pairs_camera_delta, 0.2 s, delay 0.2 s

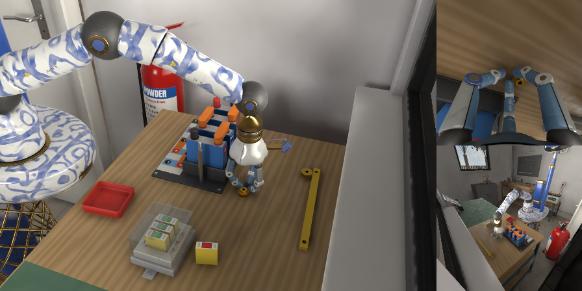R 74 97 987, 2 79 61, -47 54 -69, 16, tips 0 -16 147, 14 7 146, -14 8 147. Base. Camera 692, 0 -80 -61

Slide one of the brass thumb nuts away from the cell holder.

position x=-19 y=+21 z=-28 rotation rx=+0.0 ry=-0.1 rz=+0.0 grip=+1 thumb thumb_x=+0 thumb_y=+0 thumb_z=+0 index index_x=+0 index_y=+0 index_z=+0 middle middle_x=+0 middle_y=+0 middle_z=+0 | base forward=+0 left=+0 turn_left=+0.0
